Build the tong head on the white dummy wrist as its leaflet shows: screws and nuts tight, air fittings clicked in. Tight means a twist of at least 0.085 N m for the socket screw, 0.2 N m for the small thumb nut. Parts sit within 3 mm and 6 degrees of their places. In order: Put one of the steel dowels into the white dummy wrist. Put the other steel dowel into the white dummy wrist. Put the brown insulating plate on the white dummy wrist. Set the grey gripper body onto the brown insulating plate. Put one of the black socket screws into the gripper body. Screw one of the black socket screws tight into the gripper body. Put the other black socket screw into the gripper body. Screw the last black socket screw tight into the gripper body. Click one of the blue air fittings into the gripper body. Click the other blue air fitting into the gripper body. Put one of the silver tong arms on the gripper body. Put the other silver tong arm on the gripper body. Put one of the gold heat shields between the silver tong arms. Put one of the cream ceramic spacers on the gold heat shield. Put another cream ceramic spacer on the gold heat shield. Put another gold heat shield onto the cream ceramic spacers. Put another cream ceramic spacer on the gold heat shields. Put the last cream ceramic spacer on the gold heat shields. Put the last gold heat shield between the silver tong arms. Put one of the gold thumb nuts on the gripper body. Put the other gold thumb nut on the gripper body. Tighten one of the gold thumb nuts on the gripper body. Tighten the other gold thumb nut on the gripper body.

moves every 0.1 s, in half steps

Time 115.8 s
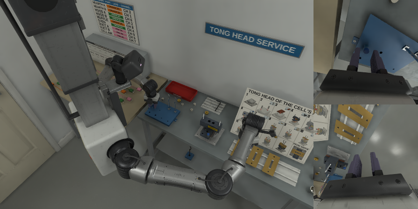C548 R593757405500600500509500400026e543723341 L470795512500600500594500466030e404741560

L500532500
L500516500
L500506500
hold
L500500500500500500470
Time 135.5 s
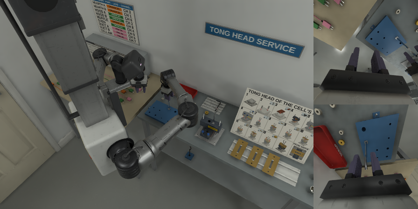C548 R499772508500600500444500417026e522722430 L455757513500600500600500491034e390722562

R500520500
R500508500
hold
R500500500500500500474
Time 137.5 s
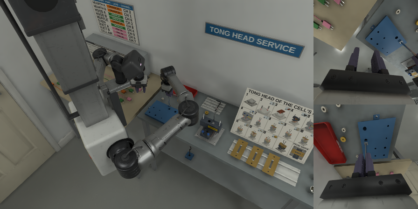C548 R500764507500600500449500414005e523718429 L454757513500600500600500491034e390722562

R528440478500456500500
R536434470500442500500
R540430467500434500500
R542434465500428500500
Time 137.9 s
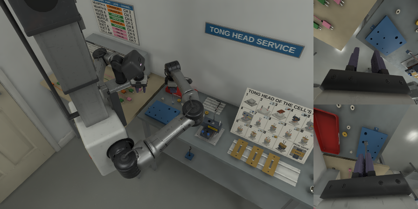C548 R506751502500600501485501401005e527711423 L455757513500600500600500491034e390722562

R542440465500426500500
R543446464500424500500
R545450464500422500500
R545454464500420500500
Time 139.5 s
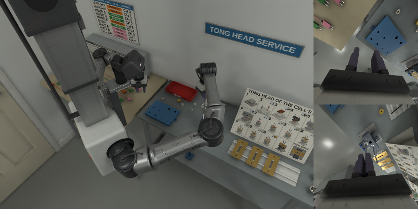C548 R549731466499600500584500554005e542701388 L455757513500600500600500491034e390722562

R545558464500436500500
R535566472498444500500
R521560483500458498500
R509546492500472500500
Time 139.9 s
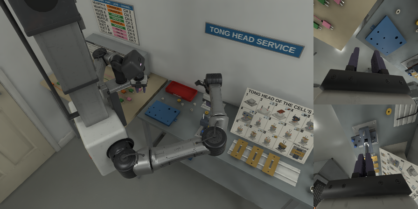C548 R556743461500600500560500580005e545709382 L454757513500600500600500491034e390722562

R503524497500486500500
hold
hold
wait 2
R498512500
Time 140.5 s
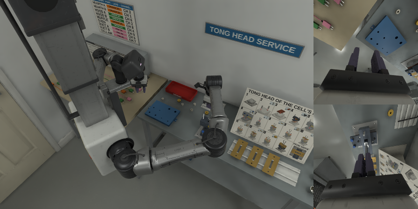C548 R556746461500600500557500582005e545710381 L455757513500600500600500491034e390722562

R498526500
R500532500
R500526500
R500520500
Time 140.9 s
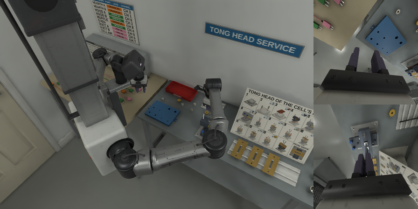C548 R556751461500600500557500582005e545713381 L454757513500600500600500491034e390722562

R500516500
R500510500
hold
hold
R500506500500498500514
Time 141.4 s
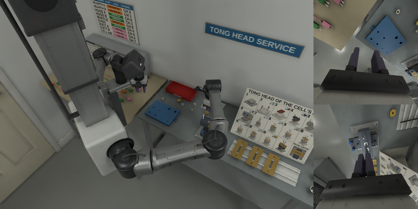C548 R556752461500600500557500582005e545714381 L455757513500600500600500491034e390722562

hold
R500506500500500500500
hold
hold
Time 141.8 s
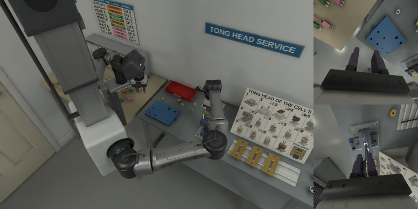C548 R556753461500600500557501582011e545714381 L455757513500600500600500491034e390722562

hold
hold
hold
R500488500
R498466498
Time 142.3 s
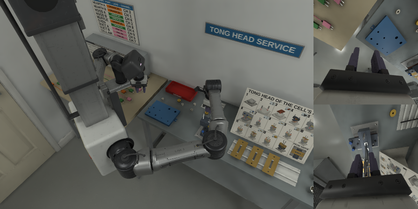C548 R556752461500600500557500582019e545714381 L454757513500600500600500491034e390722562

R500444500
R500432500
R503438495502502502500
R510454488503508503500
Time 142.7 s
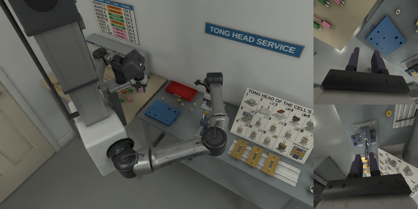C548 R556739460499600501557500582019e545708381 L455757513500600500600500491034e390722562

R524482470506518507500
R537506451509528512500
R546532439514538516500
R548548437518546517500
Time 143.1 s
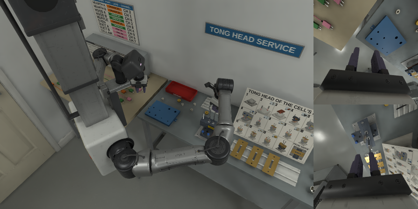C548 R563740452492599507571500570019e546711371 L455757513500600500600500491034e390722562

R547556441524552517540
R546558445526556517540
R542560450528558515540e491546410
R541562454531558512540e485546409
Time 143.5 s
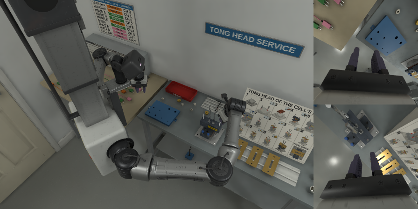C548 R573754440489594532594500533029e546721353 L455757513500600500600500491034e390722562

R542564456532558507540e482546414
R542566456534560505533e475546413
R542568458533560501500
R544568456532558497500
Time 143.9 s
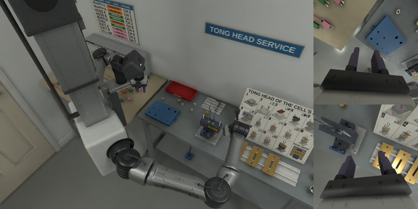C548 R582767431505584555600500491065e541730336 L454757513500600500600500491034e390722562

R542572458532556495500
R540576459531554491500
R539578461527550490500
R535580464522544489500
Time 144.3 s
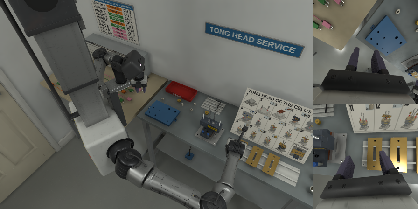C548 R590783423531570564590501456067e535738324 L454757513500600500600500491034e390722562

R527570472516534490500
R517558482511522494500
R510536492505512495500
hold
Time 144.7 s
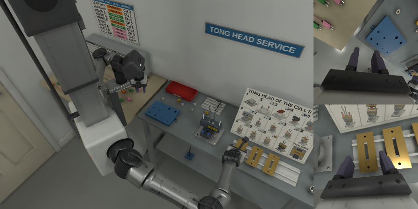C548 R593793419543564563582500443067e532744322 L454757513500600500600500491034e390722562

R502502500
hold
hold
R500510500
R500518502
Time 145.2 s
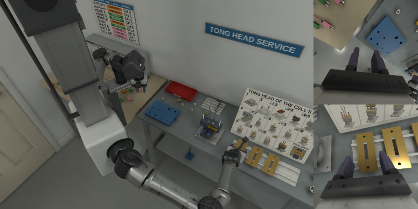C548 R594794419544564563582500443067e532745322 L455757513500600500600500491034e390722562

R500532502
R500536502
R500528500
hold
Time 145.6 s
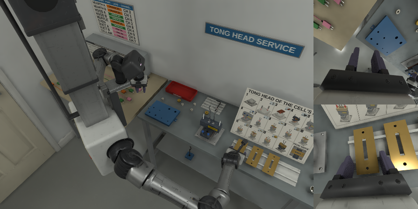C548 R594800419543564563582500443067e532748324 L454757513500600500600500491034e390722562

R500500500
R500498500500502500460
R500500500500502500460
R500500500500500500460
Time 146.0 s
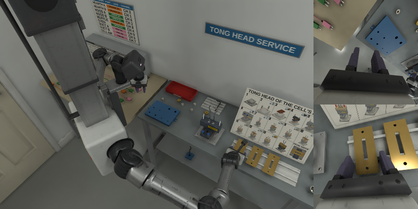C548 R594800419544564563582500442067e532748324 L455757513500600500600500491034e390722562

R500500500
R500500500500500500460
R500500500500500500490
R500498500500500500490e502490498
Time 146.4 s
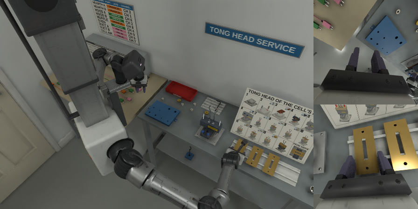C548 R594800419544564563582500443057e532748324 L455757513500600500600500491034e390722562

R500484500500500500490
R500466500500498500500
R500458500500494500500
R500460502502492500500
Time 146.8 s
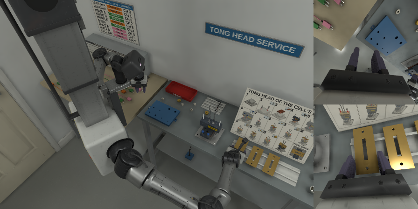C548 R593795419543565563583500444057e532745323 L454757513500600500600500491034e390722562

R500476502
hold
hold
R498478502500492500500
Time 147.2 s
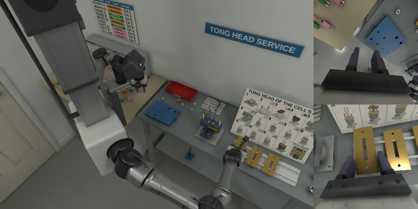C548 R593792420541564565584500446057e532743322 L454757513500600500600500491034e390722562

R499454506500482500500
R501426512500472500500
R501414516500462500500
R499406523500454500500
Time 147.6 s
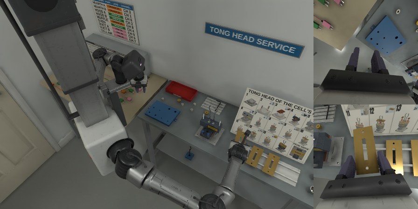C548 R593779422529565571593500462057e534738322 L455757513500600500600500491034e390722562

R496406529500448500500
R495406536502446500500
R494408538502444500500
R490414541502444500500
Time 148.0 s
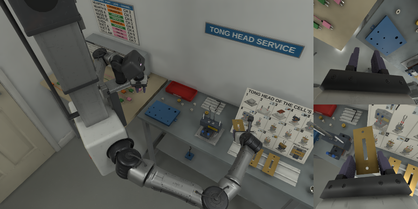C548 R592760428500564576600501499057e539735331 L455757513500600500600500491034e390722562

R487418546500442500500
R484422548500442500500
R478424552500444500500
R469430556500446498500
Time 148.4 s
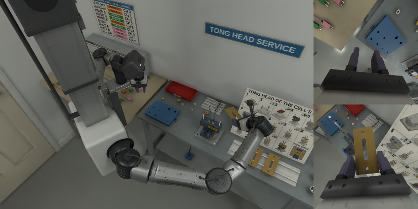C548 R589744438470564570592500539057e545729350 L455757513500600500600500491034e390722562

R457436558500446498500
R443448559500448500500
R432464555500452500500
R426488545500460500500
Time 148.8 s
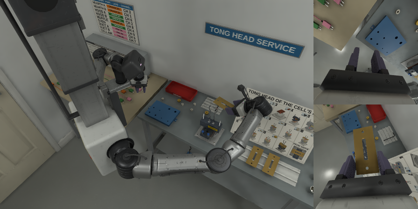C548 R578733449447565555571500570057e546723368 L455757513500600500600500491034e390722562

R427508532500466500500
R445522518500476502500e500512510
R467526509500484502500e498510502
R488518503
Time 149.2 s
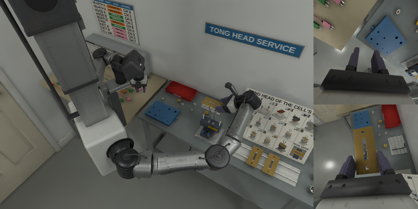C548 R566736454437564544557500582057e546725371 L454757513500600500600500491034e390722562

hold
hold
hold
R502532500
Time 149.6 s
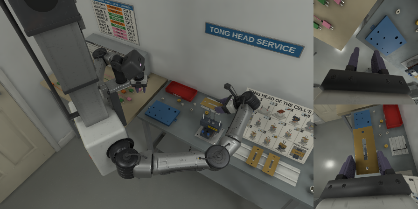C548 R566737454437564543556500583057e546725371 L455757513500600500600500491034e390722562

R500564500
R500578500
R500568500
R502560500
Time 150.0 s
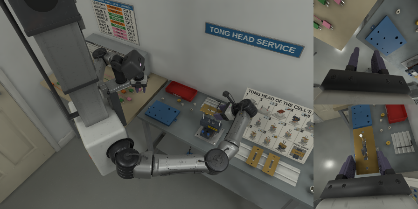C548 R566752454437564543556500583057e546732370 L454757513500600500600500491034e390722562

R502554500
R500546500
R500538500
R500522500
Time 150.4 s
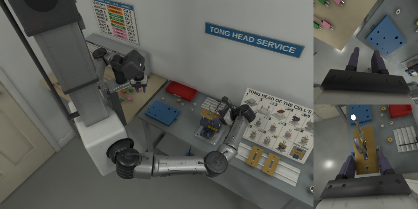C548 R566761454437564543557500582057e545737370 L454757513500600500600500491034e390722562

hold
hold
hold
R500518500
R500536500
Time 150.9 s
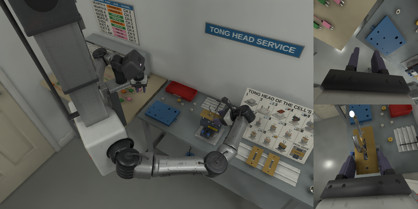C548 R566763454437564543557500582057e545738370 L455757513500600500600500491034e390722562

R500544500
R500538500
R500532500
R500530500
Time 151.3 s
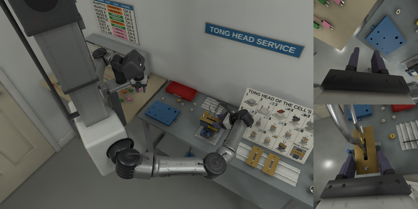C548 R566771454437564543557500582057e544742370 L455757513500600500600500491034e390722562

R500526500
R500522500
R500512500
R500504500
